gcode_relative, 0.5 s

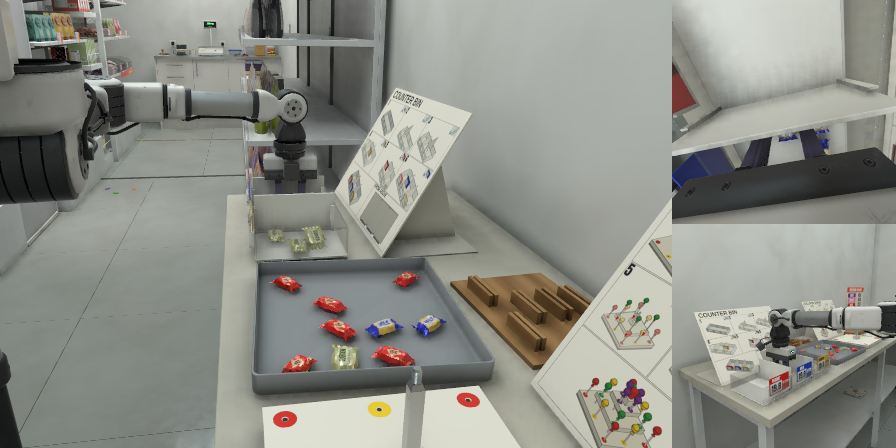R 697 318 873, -1 0 -100, 95 -30 -1, 35. Base. Camera 274 -707 1247, 44 83 -35, 89 -46 2

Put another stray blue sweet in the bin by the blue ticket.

G91 G1 X-0.2 Y-6.5 Z40.1 A0.0 B0.0 C-0.5 S35.2
